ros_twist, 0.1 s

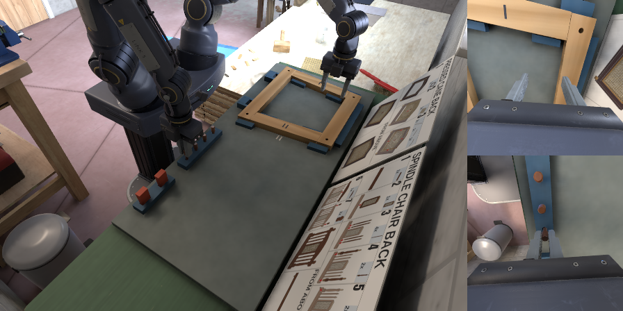R 305 -232 77, 0 0 -100, 100 0 0, 12. L 565 242 103, 0 0 -100, 100 0 0, 60. Base. Camera 752 -663 719, -37 56 -74, 84 54 0

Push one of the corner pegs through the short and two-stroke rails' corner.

right_twist: {linear: {x: 0.122, y: 0.109, z: 0.073}, angular: {x: 0.00, y: 0.00, z: 0.00}}
right_gripper: {position: 0.000}
left_twist: {linear: {x: 0.000, y: 0.000, z: 0.000}, angular: {x: 0.00, y: 0.00, z: 0.00}}
left_gripper: {position: 0.060}
cmd_vel: {linear: {x: 0.000, y: 0.000}, angular: {z: 0.00}}
